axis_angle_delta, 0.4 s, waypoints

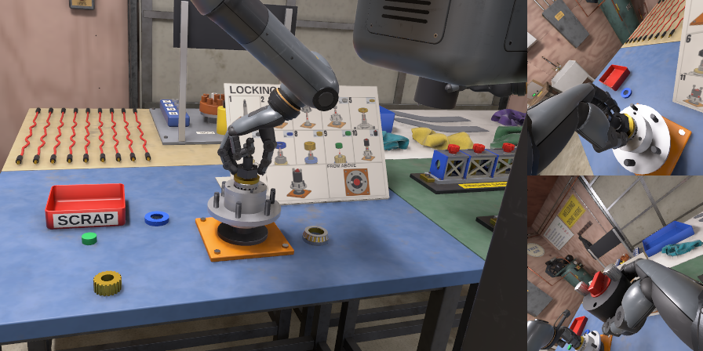R 349 -351 346, 41 88 -26, 91 -42 0, 77, tips 9 1 123, 28 93 125, 6 95 125, -17 96 121. L 480 21 161, 0 0 -100, -65 -76 0, 38, tips 18 -19 123, 26 -75 125, 6 -72 125, -14 -43 56. Base. Camera -294 539 505, 76 -55 -36, -56 -83 8

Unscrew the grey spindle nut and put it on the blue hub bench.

right position: -0.1 0.0 0.2; rotation: -0.56 -0.81 0.20 0.1; gripper: 6.2; thumb: 1.0 4.3 -0.4; index: -0.2 -2.4 0.0; middle: 0.0 -1.4 -0.1; ring: 0.1 -0.6 0.0
left position: 0.0 0.0 0.0; rotation: 0.00 0.01 -1.00 17.6; gripper: 5.7; thumb: 0.0 0.9 0.0; index: 0.1 -1.2 0.0; middle: 0.0 -1.0 0.0; ring: 0.0 0.3 0.6
base: 0.0 0.0 0.0
